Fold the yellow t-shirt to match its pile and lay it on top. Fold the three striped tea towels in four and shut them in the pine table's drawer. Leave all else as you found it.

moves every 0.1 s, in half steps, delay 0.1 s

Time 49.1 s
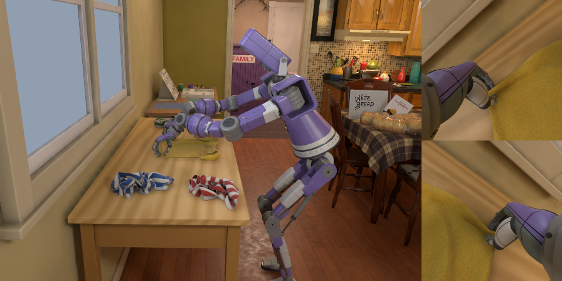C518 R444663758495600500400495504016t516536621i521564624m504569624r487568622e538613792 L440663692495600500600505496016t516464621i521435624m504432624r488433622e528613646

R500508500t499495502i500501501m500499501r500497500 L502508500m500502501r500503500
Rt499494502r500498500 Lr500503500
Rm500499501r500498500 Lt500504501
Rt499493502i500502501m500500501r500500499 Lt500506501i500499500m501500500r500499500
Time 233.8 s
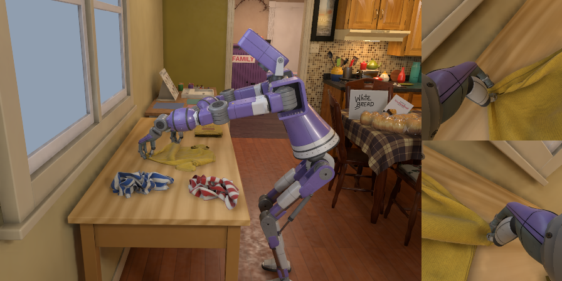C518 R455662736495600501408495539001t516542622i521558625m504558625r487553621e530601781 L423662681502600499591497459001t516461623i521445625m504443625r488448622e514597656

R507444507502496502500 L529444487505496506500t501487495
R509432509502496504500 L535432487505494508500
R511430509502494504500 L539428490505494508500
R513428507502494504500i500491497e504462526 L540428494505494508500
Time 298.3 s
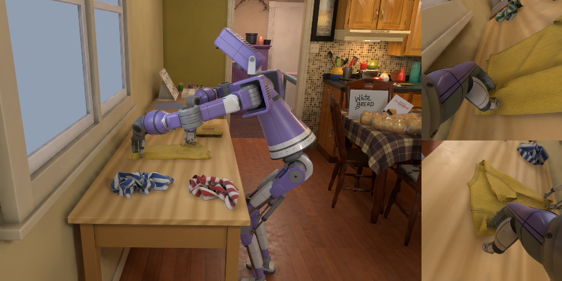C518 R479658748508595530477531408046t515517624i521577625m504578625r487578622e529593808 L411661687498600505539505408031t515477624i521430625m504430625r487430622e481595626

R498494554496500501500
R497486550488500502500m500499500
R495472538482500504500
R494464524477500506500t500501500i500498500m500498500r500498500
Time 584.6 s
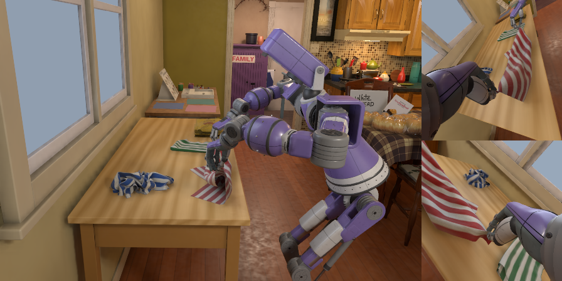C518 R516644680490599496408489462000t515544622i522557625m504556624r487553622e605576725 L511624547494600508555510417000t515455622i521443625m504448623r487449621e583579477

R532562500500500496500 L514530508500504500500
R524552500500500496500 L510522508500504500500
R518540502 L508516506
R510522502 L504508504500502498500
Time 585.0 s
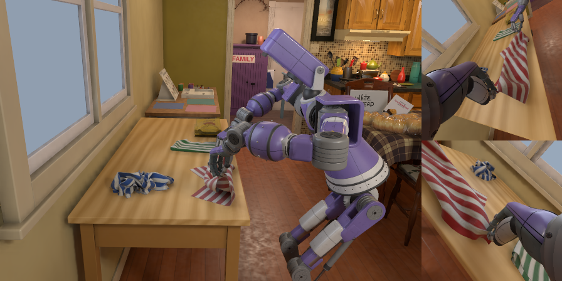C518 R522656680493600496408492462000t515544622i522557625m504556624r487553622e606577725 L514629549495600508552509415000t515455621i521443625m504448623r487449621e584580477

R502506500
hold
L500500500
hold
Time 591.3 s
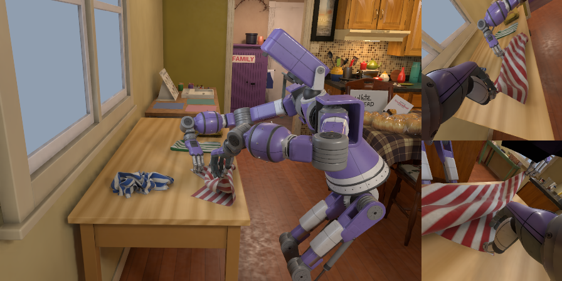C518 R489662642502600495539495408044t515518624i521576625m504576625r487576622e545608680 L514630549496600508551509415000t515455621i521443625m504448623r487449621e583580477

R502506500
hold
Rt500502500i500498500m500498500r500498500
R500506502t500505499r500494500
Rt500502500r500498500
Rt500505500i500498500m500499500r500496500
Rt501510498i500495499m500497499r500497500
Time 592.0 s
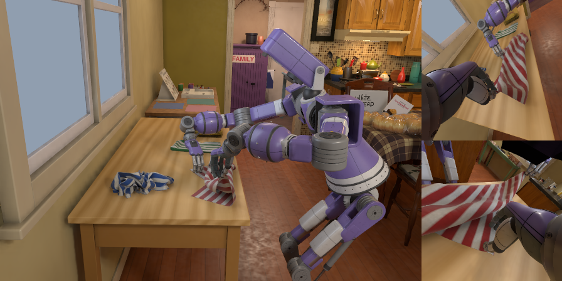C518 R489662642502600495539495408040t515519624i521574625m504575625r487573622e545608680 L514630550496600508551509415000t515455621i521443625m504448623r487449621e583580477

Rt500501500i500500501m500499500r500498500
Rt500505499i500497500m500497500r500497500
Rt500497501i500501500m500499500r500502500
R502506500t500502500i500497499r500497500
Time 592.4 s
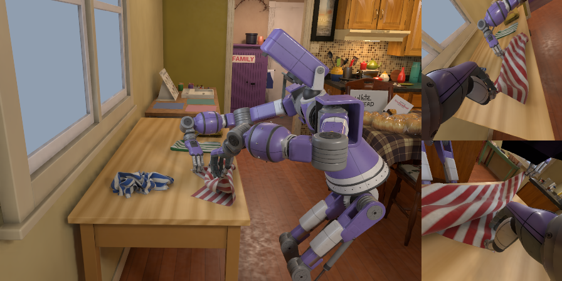C518 R489662642502600495539494408032t515524623i521571625m504572625r487570622e545608680 L514630549496600508551509415000t515455621i521443625m504448623r487449621e583580477

Rt500499501i500499500m500498500r500501500
Rt500502500i500498500m500499500r500496500
Rt501508499i500496500m500497500
Rt500500501i500499500m500499500r500499500
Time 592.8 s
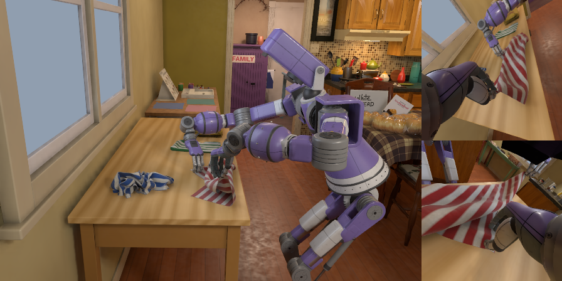C518 R489662642502600495539494408029t515526624i521569625m504570625r487567622e545608680 L514630549496600508551509415000t515455621i521443625m504448623r487449621e583580477

Rt500500501r500498500
Rt500505499i500497499m500498499r500497500
Rt500499500i500501500m500500501r500499500
Rt500505499i500497500m500499500r500498500
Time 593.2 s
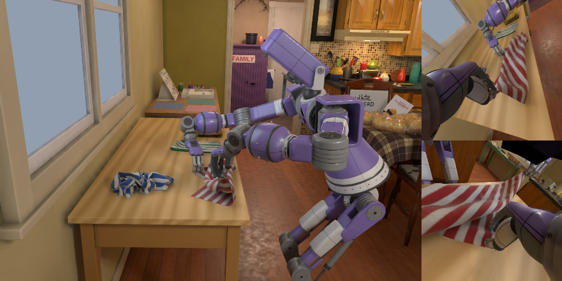C518 R489662642502600495539494408024t515529623i521567625m504569625r487565622e545608680 L514630549496600508551509415000t515455621i521443625m504448623r487449621e583580477

Rt500498501i500501501r500501500
Ri500501501r500499500
Rt500505499i500498499m500497499r500499500
Rt500497501i501500500m500500501r501500500
Rt500504499i500496499m500499500r500498500
Rt500497502i500500501m500499501r500502500
R500506500t500501500i500499500m500499500r500498500
Rt500506499i500497499m500497499r500498500
Rt500497501i500499500m500499500r500498500
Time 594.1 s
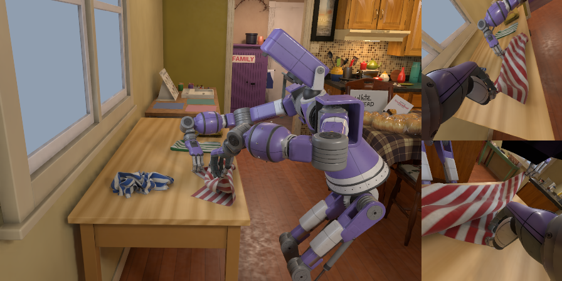C518 R489662642502600495539494408019t516532623i521565625m504566625r488564622e545608680 L514630549496600508551509415000t515455621i521443625m504448623r487449621e583580477

Rt500502500i500498500m500498500r500497500
Rt501507498i500496499m500498499
Rt501513496i499492498m500495499
Rr500499500
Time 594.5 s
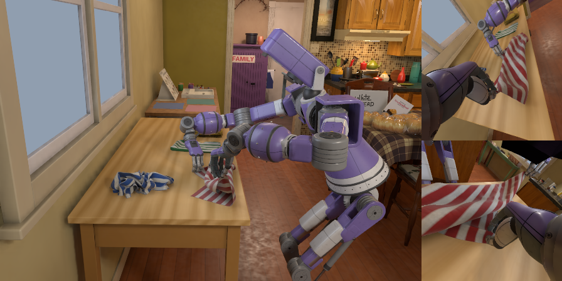C518 R489663642503600495539494408007t516540621i521560624m504563624r488561622e545608679 L514630549496600508551509415000t515455621i521443625m504448623r487449621e583580477

Ri500495499r500499500
R500504500t500505499i500496499m500498500r500498500
Ri500495499r500498500
R500506500m500498500r500498500
Rm500497500r500498500
Rt500503499i500497499m500498500
Rt500504499i500496499r500498500
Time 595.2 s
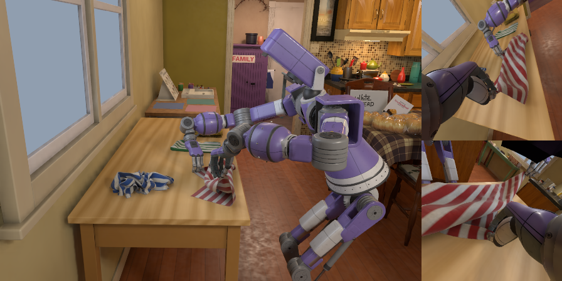C518 R489663642503600494539493408001t516543621i521557624m504559624r488556622e545609679 L514630549496600508551509415000t515455621i521443625m504448623r487449621e583580477

Rt500507497i500494498m500497499
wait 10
R502490504500504500500 L496496500
R504470506500508500500 L496490500
R506442508500512500500 L494480502
R508424508498514500500 L494474502
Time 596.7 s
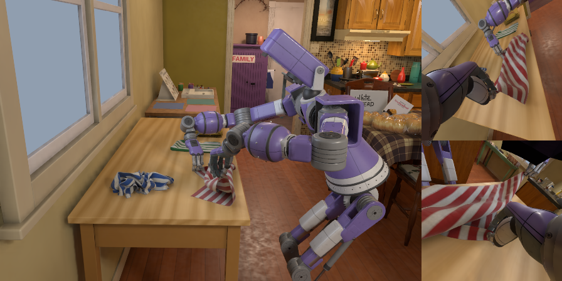C518 R489659642502600494536494407000t516543621i521557624m504558624r488556622e546608684 L514629550496600508551509415000t515455621i521443625m504448623r487449621e583580477

R510416508498518500500 L492468500
R512416508498522500500 L490466498
R512416508498524498500 L490460496500500502500
R512416510498526498500e522472542 L488454496
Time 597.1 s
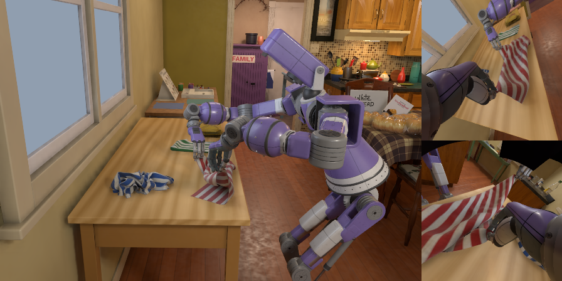C518 R491642644501600493522493403000t516543621i521557624m504558624r488556622e551604692 L512622549495600508551509415000t515455621i521443625m504448623r487449621e582579477

R514418510498526500500e520470540 L488450496
R516418510496524500500e522472538 L486446494
R514416508496524500500e520472532 L486444492502500500500
R514418508498524498500 L486444492
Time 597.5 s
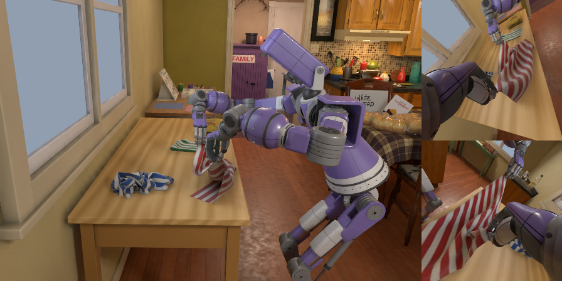C518 R494627646500600492507492401000t516543621i521557624m504558624r488556622e554599699 L510613549495600508551509414000t515455621i521443625m504448623r487449621e580577478

R512418506498524500500 L488442494
R512416506498526502500 L486440494500500502500e488478506
R512418506500524506500e512478514 L488440496498500506500e492476506
R512416504500524510500e516468522 L490438496496500510500
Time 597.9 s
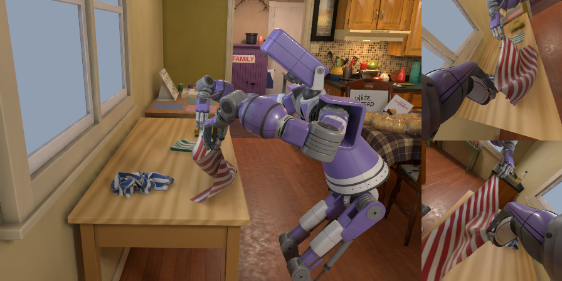C518 R497608647497599490487490401000t516543621i521557624m504558624r488556622e558592704 L506600547494599509551511415000t515455621i521443625m504448623r487449621e578572480

R512422502502524512500 L492440496494498512500
R512414504502524514500 L492434496494498514500e494478506
R512414502502522514500 L492430496494500514500e496470506
R510416502502524514500 L492432494494500512500
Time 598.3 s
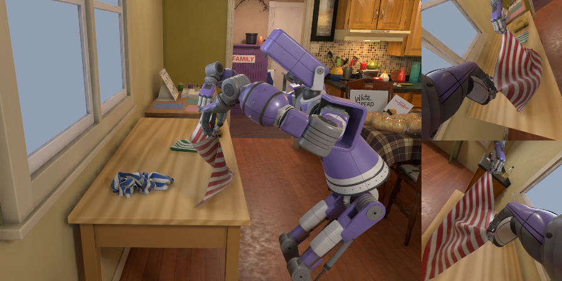C518 R499590648487599493471489405000t516543621i521557624m504558624r488556622e561584708 L504586546485599505551512415000t515455621i521443625m504448623r487449621e576568481

R508418500502524512500 L492432496494500512500
R508418500502522512500 L492430496494498512500
R506432500502518510500 L494442496496498510500
R504452500502514508500 L496458498498500508500
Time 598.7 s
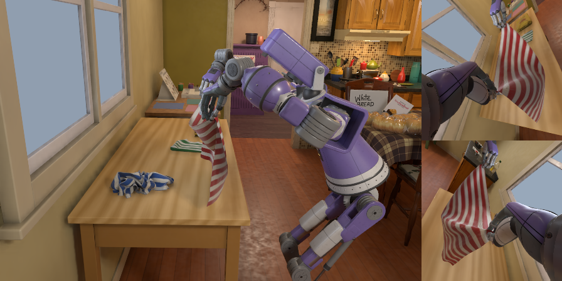C518 R500575648478598497458488410000t516543621i521557624m504558624r488556622e560579708 L503574545477597501550512414000t515455621i521443625m504448623r487449621e574564482

R502474500502508506500 L498476498
L498492500498500502500
hold
R500500500
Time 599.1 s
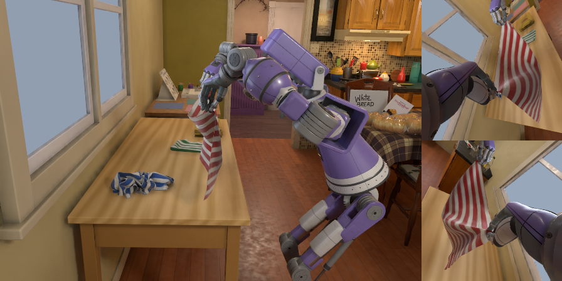C518 R500569648474597500453487413000t516543621i521557624m504558624r488556622e560575708 L502568544474596500549513414000t515455621i521443625m504448623r487449621e573562483

hold
hold
hold
hold
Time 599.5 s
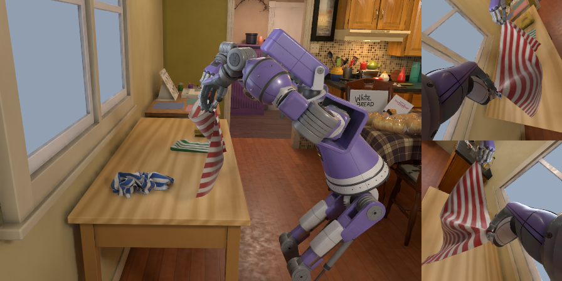C518 R500569648474597500453487413000t516543621i521557624m504558624r488556622e560575708 L502568545474596499550513414000t515455621i521443625m504448623r487449621e573562483

hold
hold
hold
hold
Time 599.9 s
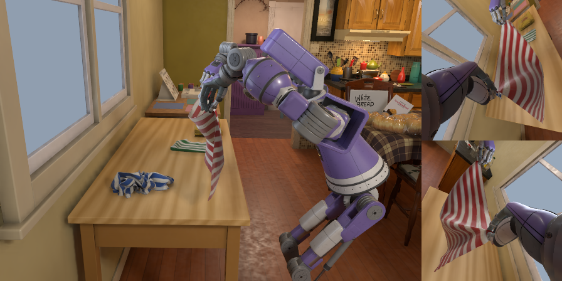C518 R500569648474597500453487413000t516543621i521557624m504558624r488556622e560575708 L502568545474596499550513414000t515455621i521443625m504448623r487449621e573562483

hold
hold
hold
hold
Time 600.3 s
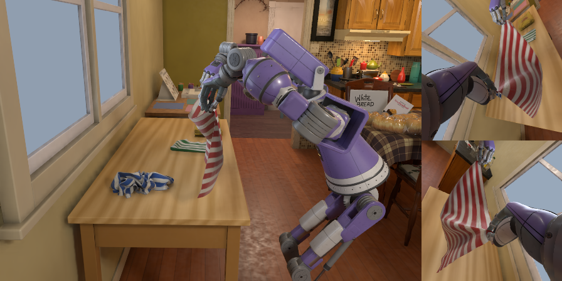C518 R500569648474597500453487413000t516543621i521557624m504558624r488556622e560576708 L502568545474596499550513414000t515455621i521443625m504448623r487449621e573562483

hold
hold
hold
hold
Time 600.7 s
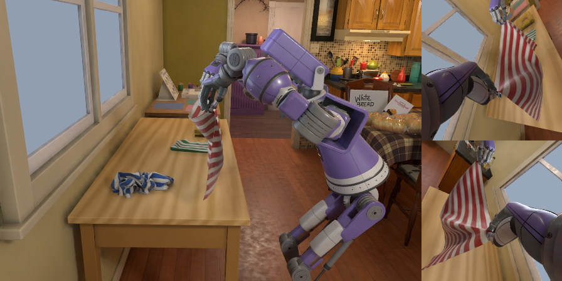C518 R500569648474597500453487413000t516543621i521557624m504558624r488556622e560576708 L502568545474596499550513414000t515455621i521443625m504448623r487449621e573562483

hold
hold
hold
hold
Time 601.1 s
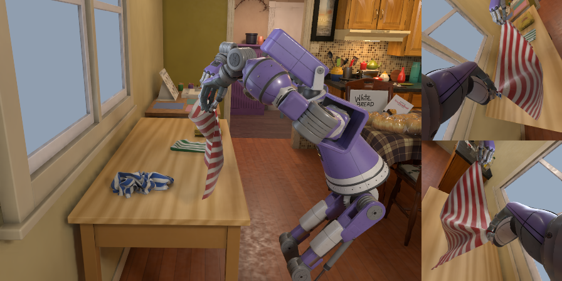C518 R500569648474597500453487413000t516543621i521557624m504558624r488556622e560576708 L502568545474596499550513414000t515455621i521443625m504448623r487449621e573562483

hold
hold
hold
hold
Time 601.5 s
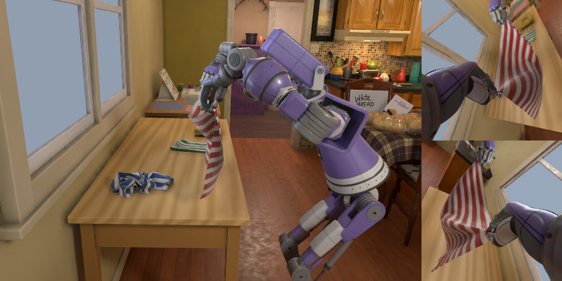C518 R500569648474597500453487413000t516543621i521557624m504558624r488556622e560576708 L502568545474596499550513414000t515455621i521443625m504448623r487449621e573562483

hold
hold
hold
hold
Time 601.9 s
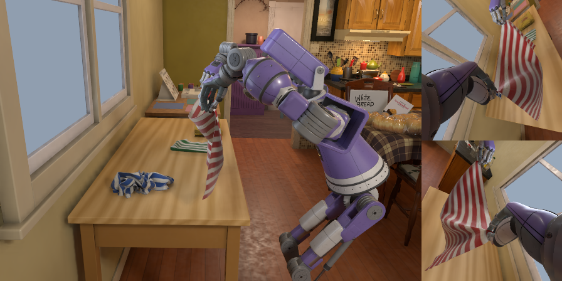C518 R500569648474597500453487413000t516543621i521557624m504558624r488556622e560576708 L502568545474596499550513414000t515455621i521443625m504448623r487449621e573562483

hold
hold
hold
hold
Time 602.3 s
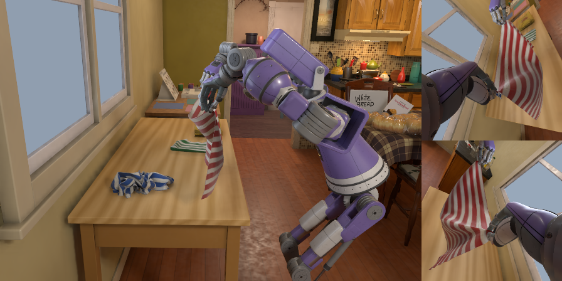C518 R500569648474597500453487413000t516543621i521557624m504558624r488556622e560576708 L502568545474596499550513414000t515455621i521443625m504448623r487449621e573562483

hold
hold
hold
hold
hold
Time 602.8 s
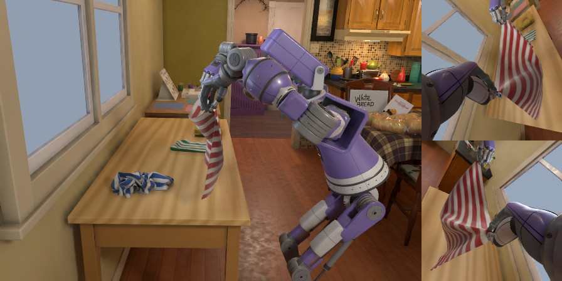C518 R500569648474597500453487413000t516543621i521557624m504558624r488556622e560576708 L502568545474596499550513414000t515455621i521443625m504448623r487449621e573562483

hold
hold
hold
hold
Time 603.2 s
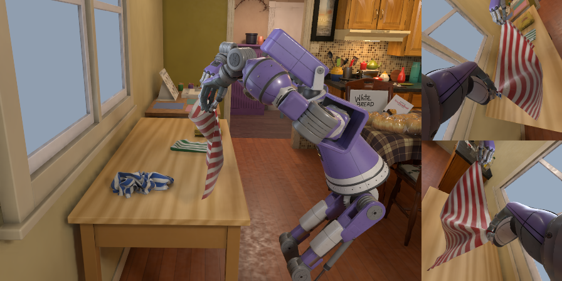C518 R500569648474597500453487413000t516543621i521557624m504558624r488556622e560576708 L502568545474596499550513414000t515455621i521443625m504448623r487449621e573562483

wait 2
R498498512 L498498506
R494496526 L494498514500502502500
R488496542500500504500 L488496524500502504500
R484496552500498506500 L484496530500504504500
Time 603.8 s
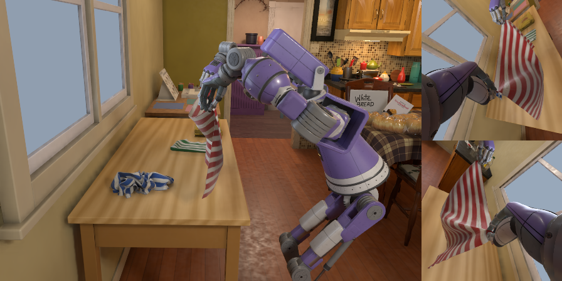C518 R500568652474596500453487413000t516543621i521557624m504558624r488556622e560576708 L501568546473596499549513414000t515455621i521443625m504448623r487449621e572562484

R480496556 L480496532498504506500
R476494558502498504500 L476498530498504506500
R472496554502498506500 L474498528500504506500
R468498550502498508500 L470498528500504506500e478492518
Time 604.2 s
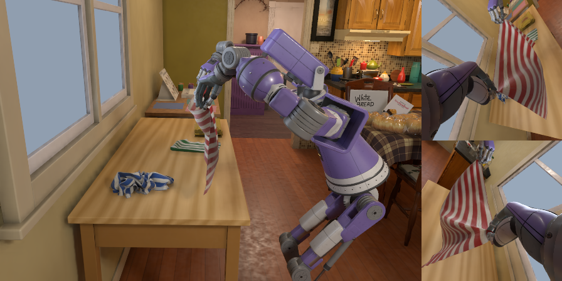C518 R494567665469595499455485412000t516543621i521557624m504558624r488556622e563576710 L496567553469595500546515412000t515455621i521443625m504448623r487449621e567560488

R464500546500498508500e500494500 L464498526498504508500e478488520
R458498540500498508500 L456500524498504508500
R450500528502500508500 L450500516498506508500
R444502516502500510500 L444504508500504510500
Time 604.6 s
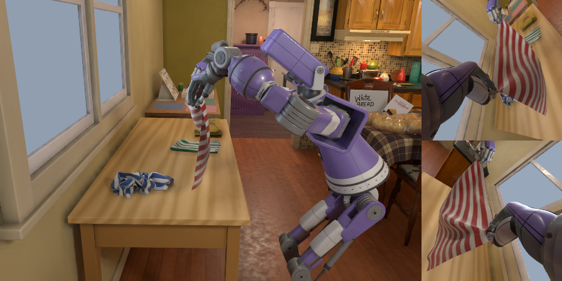C518 R485567673464593499457483411000t516543621i521557624m504558624r488556622e561575709 L487567558464593499542515410000t515455621i521443625m504448623r487449621e561559493

R442506506500500510500 L442508502500502512500
R442512502500500512500 L442514500500500512500
R444520498500500512500 L446520500500500512500
R452528500500500512500 L452526500500500512500
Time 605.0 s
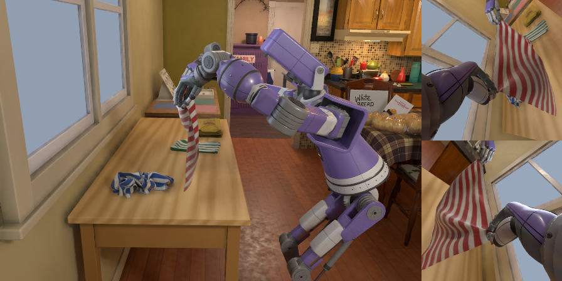C518 R473569673458591499459480411000t516543621i521557624m504558624r488556622e556576705 L475569558457590500540519410000t515455621i521443625m504448623r487449621e556561496

R478538500500500504500 L480536498500500504500
R510544500500500496500 L510544500500500496500e508512488
R534546500500500492500 L532548500500500492500e520510478
R542542500500500490500 L542542500500500490500
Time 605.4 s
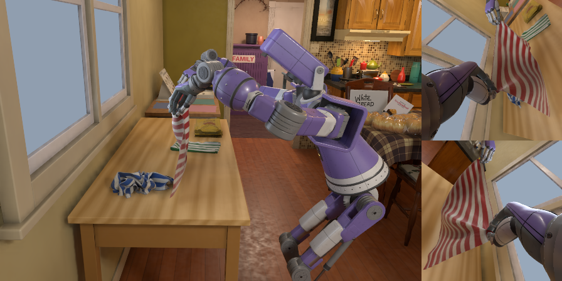C518 R473578673458591499459480411000t516543621i521557624m504558624r488556622e558581707 L475578558457590500540518410000t515455621i521443625m504448623r487449621e557564494

R546540502500500488500 L546540500500500488500
R548536502500500488500 L548536500500500486500
R550534500500500488500e542506528 L550534500500500488500
R550532500500500488500 L552532500500500488500
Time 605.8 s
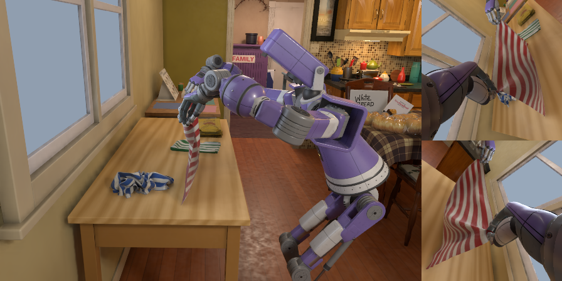C518 R483586674465594499457484411000t516543621i521557624m504558624r488556622e566584712 L485586558465594500541515410000t515455621i521443625m504448623r487449621e562567490

R552530500500500488500 L550530500500500488500
R552532500500500488500 L550532500500500488500
R550532502500500486500 L550532502500500488500
R548534502500500486500 L550534500500500488500
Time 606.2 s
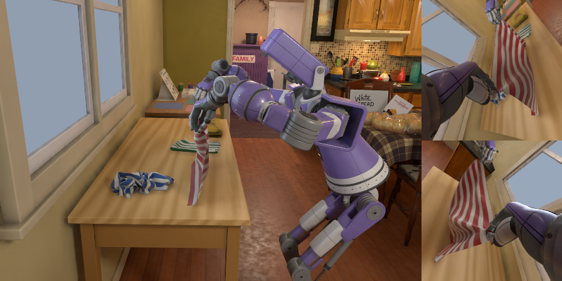C518 R494592674473596500456488411000t516543621i521557624m504558624r488556622e575585717 L496592559472596500542512410000t515455621i521443625m504448623r487449621e567569486

R546536500500500488500 L546536500500500486500
R546536500500500488500 L546538500500502486500
R546538500500500488500 L546538502500502488500
R546538500500500488500 L546538502500500488500
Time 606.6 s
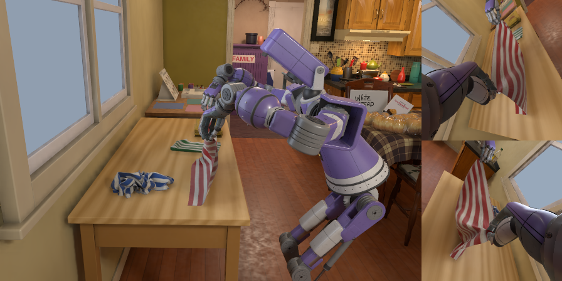C518 R503599674480598500455491411000t516543621i521557624m504558624r488556622e581585720 L504599559480598500543508410000t515455621i521443625m504448623r487449621e570571484

R546540502500498486500 L544540500500500488500
R544540502500498488500t501508497 L544540500500500486500e522506486
R544540500500500488500 L544540500500500488500e522502488
R544542500500500488500 L542540500500500490500
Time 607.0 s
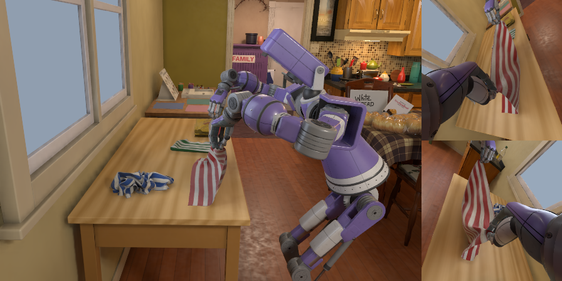C518 R512607674488599500455495411000t516543621i521557624m504558624r488556622e589584722 L514607559489599500543505410000t515455621i521443625m504448623r487449621e574573481

R544542502500500490500 L542544500500500490500
R540542502500500492500 L542544500500500490500
R540544500500500490500 L542544502500500490500
R540544500498500490500 L540544500500500490500
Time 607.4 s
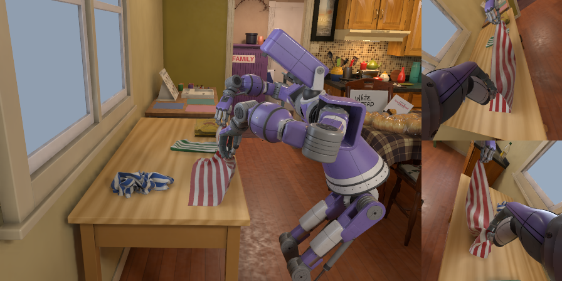C518 R522617674497600500455499411000t516543621i521558624m504558624r488556622e599579725 L524617559496600500544502410000t515455621i521443625m504448623r487449621e580576478

R532536500500500494500 L530536500502500492500
R524526500500500496500 L522526500
R512514500 L512514500500500498500
R504504502500500498500
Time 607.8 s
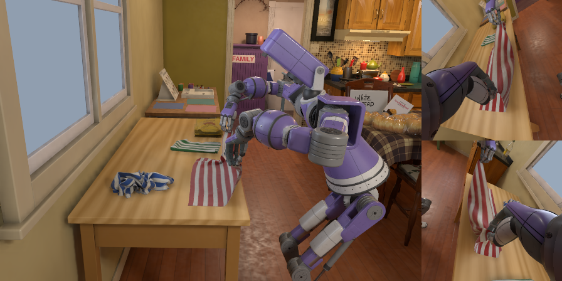C518 R528623674500600500455500411000t516543621i521558624m504558624r488556622e604576725 L529623559500600501544501410000t515455621i521443625m504448623r487449621e582578477

hold
R498500500
hold
hold
hold
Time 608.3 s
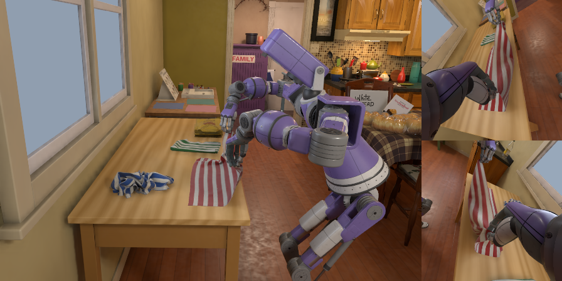C518 R528623674500600500455500411000t516543621i521558624m504558624r488556622e603577725 L529623559500600500544500410000t515455621i521443625m504448623r487449621e582578477

hold
R490502500500498500500 L490502500500502500500
R478506500500496500500 L478506502500504500500
R462514500498494500500 L462512502500506500500
R452518502500492500500 L454518502500506500500
R448522504500490502500 L450522502500508502500
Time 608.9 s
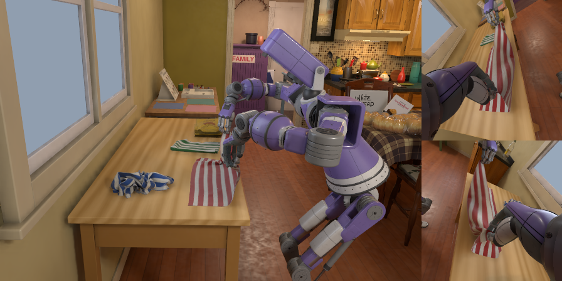C518 R522625674501600500457500409000t516543621i521558624m504558624r488556622e596583724 L524625559500600500541500409000t515455621i521443625m504448623r487449621e577578479

R450524504500490502500e448532486 L452524504500508502500
R454528504500492502500 L454526504498508502500
R456528504500492504500 L456528506498508504500
R456532506502492504500 L456532506500510504500
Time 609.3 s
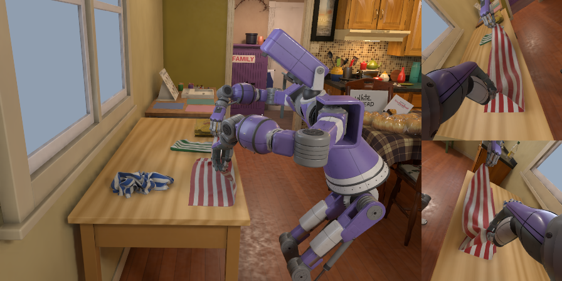C518 R513629675500600500463499407000t516543621i521558624m504558624r488556622e588588722 L515629560499600500536500407000t515455621i521443625m504448623r487449621e572580482

R458534506502490504500 L456532506500510504500e470510520
R458534504500490504500 L458534504500508504500e472510520
R458534502500492504500 L458534502500508504500e476512518
R460536500502492504500 L460538500500508502500e474516520
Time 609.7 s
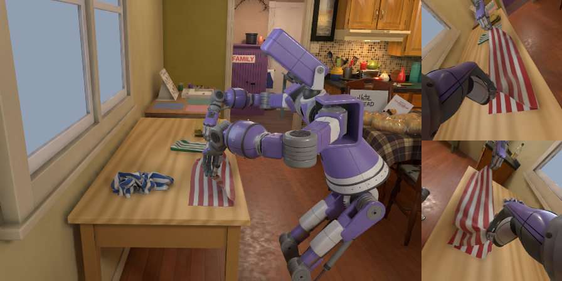C518 R503637676497600499470499405000t516543621i521558624m504558624r488556622e578595717 L505637561497600500529501404000t515455621i521443625m504448623r487449621e564583488

R460536500502492504500 L460536500500510504500
R460538500500490504500 L462538500500510504500
R462540500500490504500 L462538500500508504500
R464542498502492502500 L464542498498508504500t502491497
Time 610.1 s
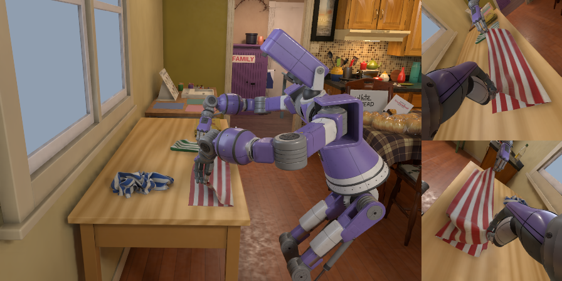C518 R495645676495600499477498403000t516543621i521558624m504558624r488556622e570600711 L497644561495600500523501403000t515455621i521443625m504448623r487449621e558587492

R466544500502492502500 L466544498498508504500
R470546500500492502500 L470546500500508502500
R476546500500494502500 L474546500500506500500m500501500
R480540500 L480542500500504500500
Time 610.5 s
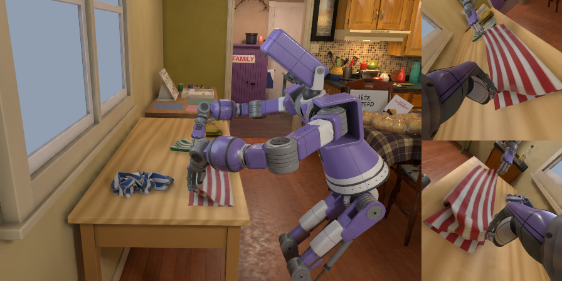C518 R488654676494600499482498402000t516543621i521558624m504558624r488556622e564605705 L490654561493600500517501402000t515454622i521443625m504448623r487449621e554593498

R486530500502498500500 L486530500500504502500
R494516500 L494514500i499510497
hold
L500500500m500501500
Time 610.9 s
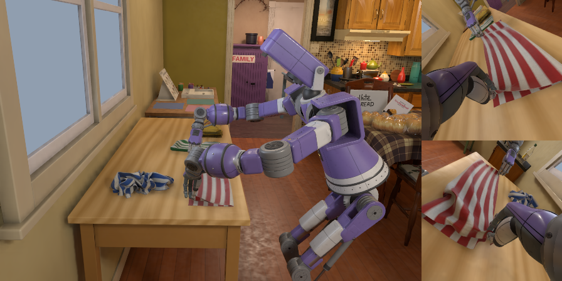C518 R486659676494600500484499401000t516543621i521558624m504558624r488556622e561606703 L487659561493600500515501401000t515454622i521443625m504448623r487449621e553595500

Lt502490496i500510496r500501500
R498500500500498500500 L498500500
R492502502498494498500 L490504498502502496500m500502500
R486502502494492494500 L482506496504502492500
